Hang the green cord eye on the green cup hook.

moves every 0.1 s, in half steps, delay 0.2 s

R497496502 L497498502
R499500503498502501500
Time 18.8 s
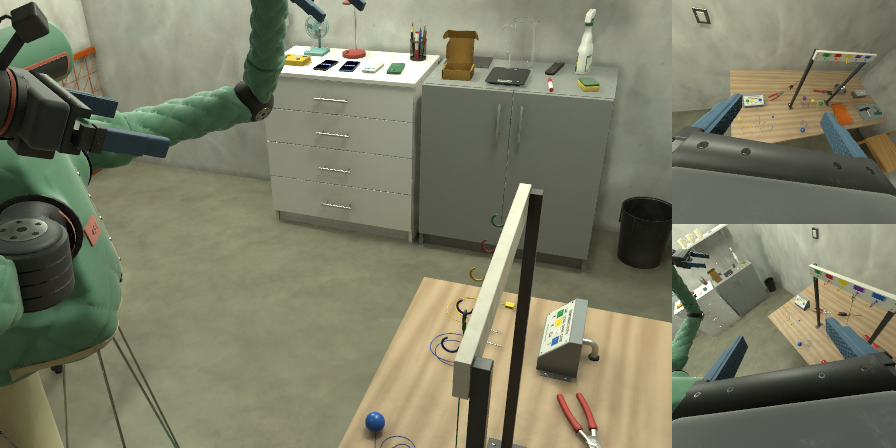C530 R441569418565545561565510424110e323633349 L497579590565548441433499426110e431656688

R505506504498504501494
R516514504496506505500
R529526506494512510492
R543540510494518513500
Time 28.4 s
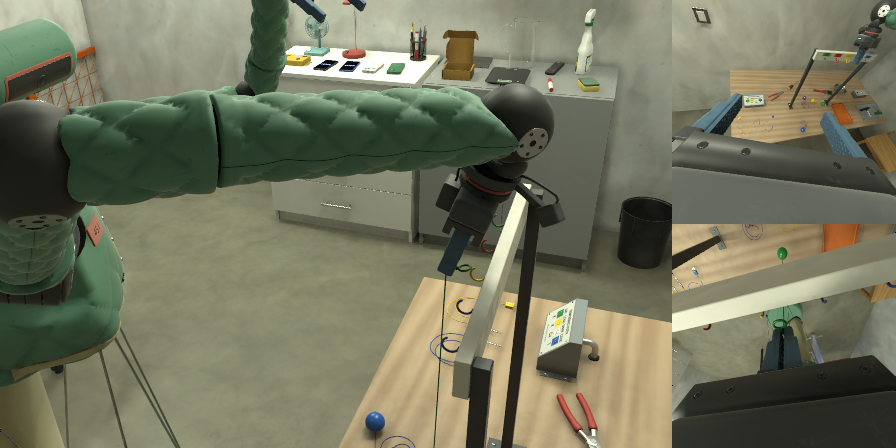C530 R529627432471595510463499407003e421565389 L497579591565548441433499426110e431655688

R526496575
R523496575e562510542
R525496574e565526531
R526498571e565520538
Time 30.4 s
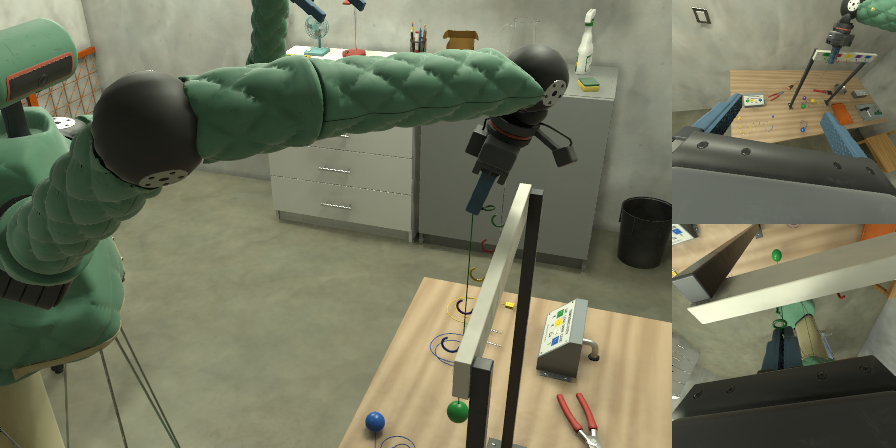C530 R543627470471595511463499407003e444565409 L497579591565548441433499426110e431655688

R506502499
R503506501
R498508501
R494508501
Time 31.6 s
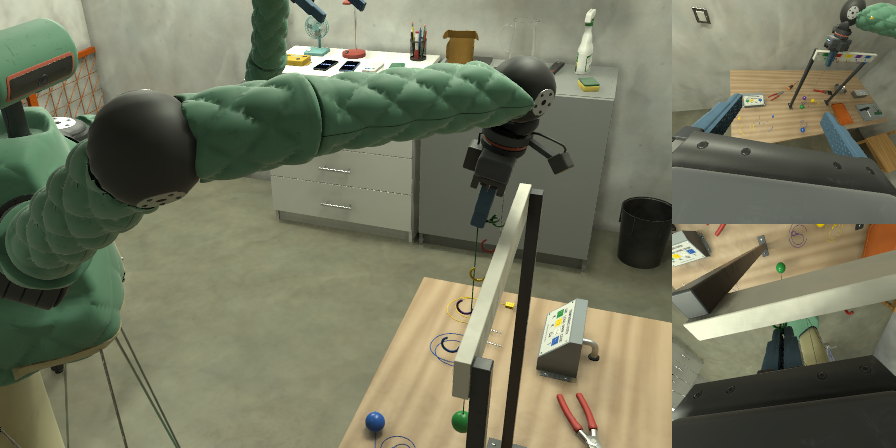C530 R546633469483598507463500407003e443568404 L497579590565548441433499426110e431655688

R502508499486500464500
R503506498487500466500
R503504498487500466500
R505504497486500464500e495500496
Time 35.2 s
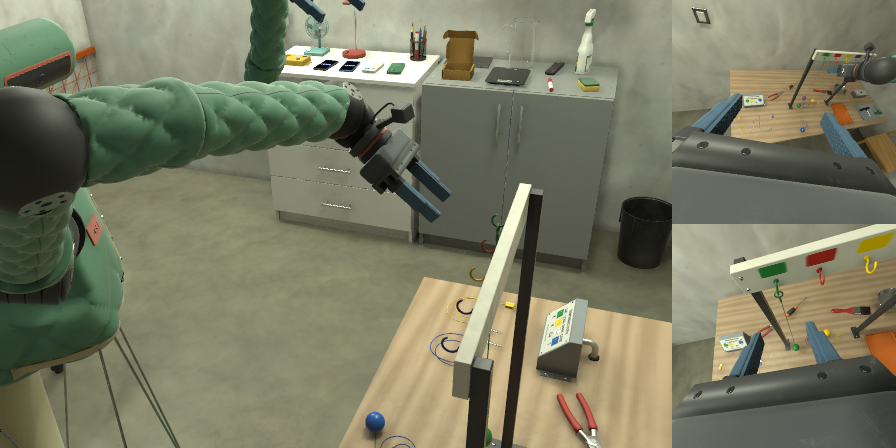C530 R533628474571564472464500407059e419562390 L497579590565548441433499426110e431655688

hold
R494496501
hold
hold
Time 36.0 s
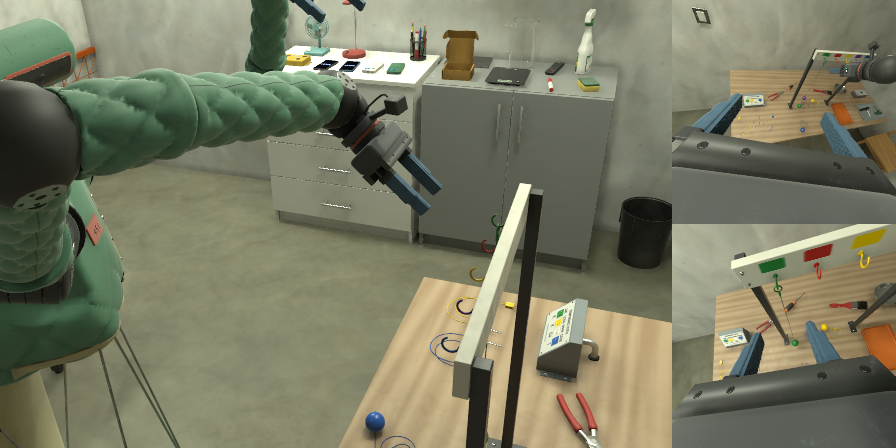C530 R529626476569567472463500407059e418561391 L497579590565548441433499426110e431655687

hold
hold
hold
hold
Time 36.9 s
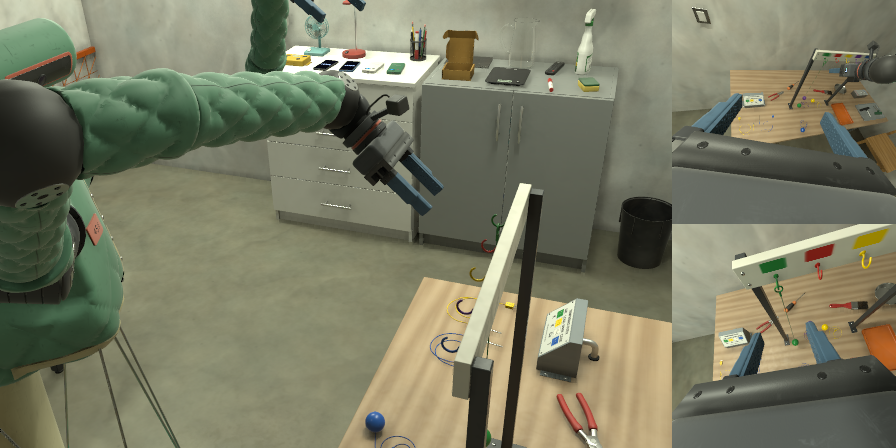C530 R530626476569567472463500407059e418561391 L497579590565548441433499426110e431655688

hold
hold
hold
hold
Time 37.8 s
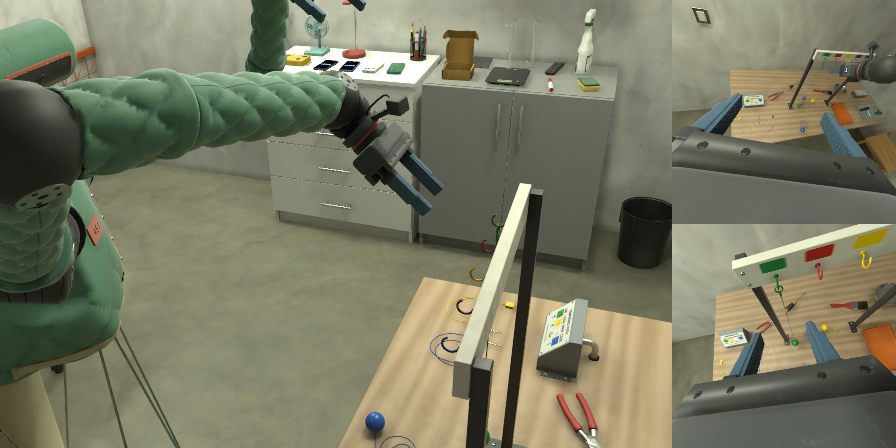C530 R530626476569567472463500407059e418561391 L497579590565548441433499426110e431655687

done
